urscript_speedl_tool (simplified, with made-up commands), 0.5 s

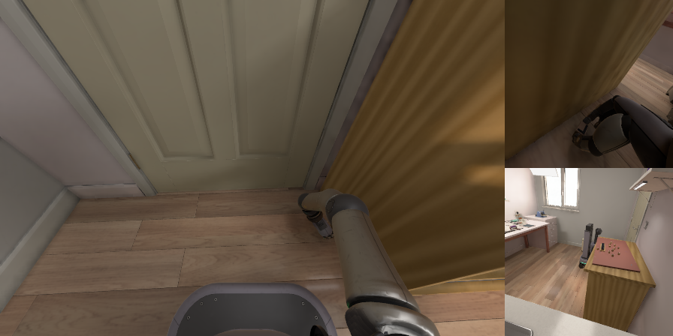R 333 773 315, 40 91 15, 36 0 -93, 10, tips 13 23 104, 13 55 105, 6 37 62, -8 34 55. Base. Head 0 48. Camera 797, 0 74 67, 100 0 0

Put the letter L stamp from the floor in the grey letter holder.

speedl(in_tool([-0.001, 0.000, 0.003, 0.00, 0.00, 0.00]), a=5)
rq_move(255)
set_thumb([0.000, 0.015, -0.006])
set_index([0.002, -0.017, -0.006])
set_middle([-0.001, 0.000, -0.012])
set_ring([0.000, -0.001, -0.009])
set_base([0.000, 0.000, 0.000])
set_head([0.00, 0.00])
